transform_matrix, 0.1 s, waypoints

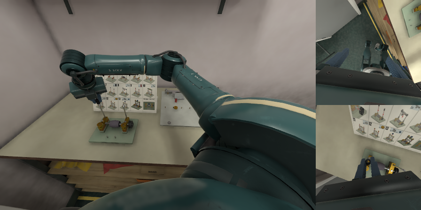R 570 -109 1031, 41 -10 -91, -26 -97 -1, 14. L 305 177 1165, 0 0 -100, 0 -100 0, 110. Base. Head -42 40. Camera 92 -57 1327, 57 -51 -64, -67 -74 0
right matrix: 0.878 -0.255 0.405 0.570 -0.234 -0.967 -0.102 -0.109 0.418 -0.005 -0.908 1.031; gripper: 0.014
left matrix: 1.000 0.002 0.001 0.305 0.002 -1.000 -0.002 0.177 0.001 0.002 -1.000 1.165; gripper: 0.110
base: 0.000 0.000 0.000
head: -0.735 0.697

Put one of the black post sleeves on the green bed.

right matrix: 0.879 -0.254 0.403 0.575 -0.235 -0.967 -0.098 -0.108 0.415 -0.009 -0.910 1.030; gripper: 0.000
base: 0.000 0.000 0.001
head: -0.732 0.698
